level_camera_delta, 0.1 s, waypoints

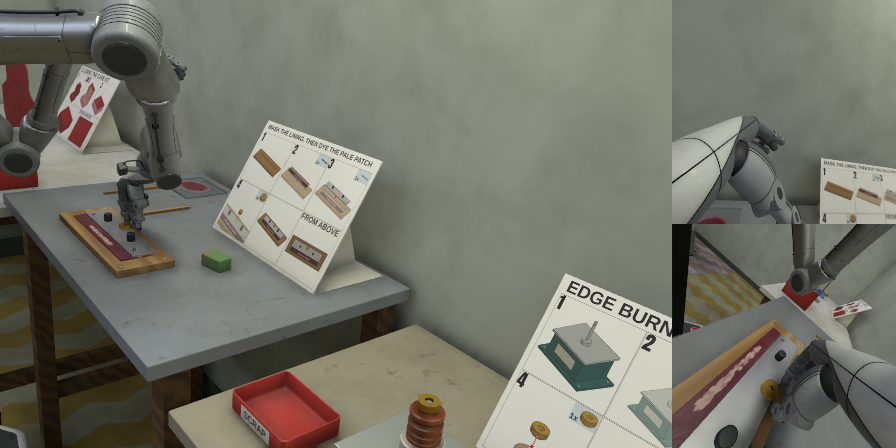R -421 516 1338, 3 100 1, -69 1 72, 24, tips 16 34 134, 18 82 135, 6 67 136, -11 43 71. L -418 214 1572, 72 56 -42, -63 26 -74, 104, tips 9 10 133, 25 -112 135, 7 -113 135, -11 -113 131. Camera 558, 3 34 94, 100 -9 0

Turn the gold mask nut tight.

R483499487499542503495t500508497i508498500m501495498r500501499 L495496493500500500500
